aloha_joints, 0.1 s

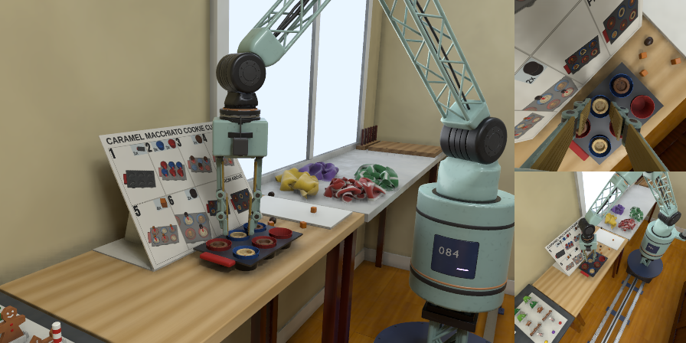R joints 31 38 99 0 44 114, 707 -405 61, 0 0 -100, -58 82 0, 45. Torso joints 13. Base. Camera 1518 131 397, -84 -50 -21, -52 85 2
[0.539, 0.655, 1.727, 0.000, 0.759, 1.986, 0.26, 0.013, 0.000, 0.000, 0.000]

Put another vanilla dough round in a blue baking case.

[0.539, 0.655, 1.727, 0.000, 0.759, 1.986, 0.30, 0.013, 0.000, 0.000, 0.000]
